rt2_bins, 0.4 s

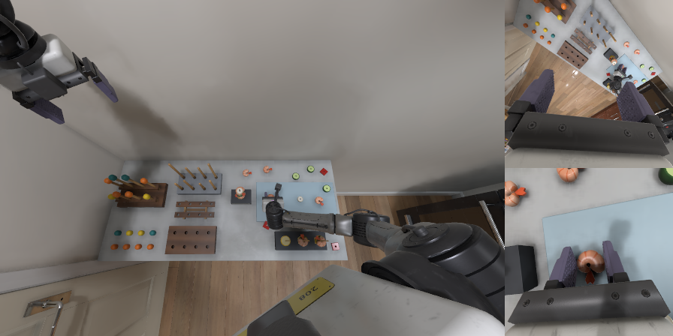R 333 -208 30, 58 -33 -75, -50 -87 0, 40. L 593 134 637, 0 0 -100, 0 -100 0, 94. Base. Head -30 69. Camera 208 -28 925, 31 -18 -93, -50 -86 0

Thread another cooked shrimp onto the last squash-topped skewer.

0 128 128 128 128 127 128 155 128 128 128 128 128 128 0 128 128 128 128 128
